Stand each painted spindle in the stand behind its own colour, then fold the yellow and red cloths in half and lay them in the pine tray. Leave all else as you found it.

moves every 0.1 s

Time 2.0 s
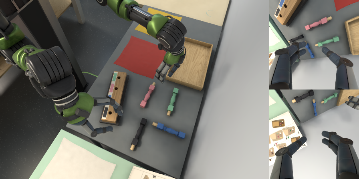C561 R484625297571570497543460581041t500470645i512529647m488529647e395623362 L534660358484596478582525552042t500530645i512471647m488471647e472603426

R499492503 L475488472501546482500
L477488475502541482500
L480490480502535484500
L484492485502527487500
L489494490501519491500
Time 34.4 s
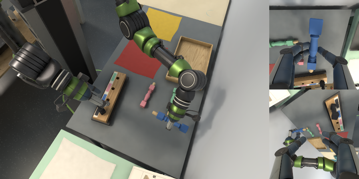C561 R471634319544589515431522568043t500469645i512529647m488530646e395652365 L539680313499600490446491416017t500516644i512482646m488482646e498629404

L457503521470528506500
L453501524464526506500
L451500526462523504500
L449498526461520500500
L448498525461518496500
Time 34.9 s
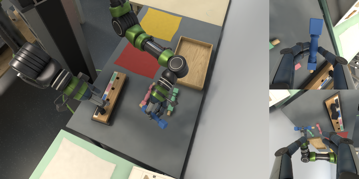C561 R471634319544589515431522568043t500469645i512529647m488530646e395652365 L521680321485587452424459450017t500517645i512482646m488483646e487645425

L447497525462516492500
L446496525463514489500
L445494526464512486500
L444492528465511484500
L445490530466510483500
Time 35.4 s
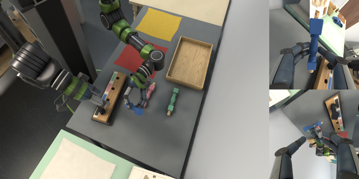C561 R471634319544589515431523568043t500469645i512529647m488530646e395652365 L497678331481550416409458495017t500517645i512482646m488483646e469653446

L445489532467510483500
L446488534469509483500
L448488536470508483500
L453490535473506484500
L460493532476505487500
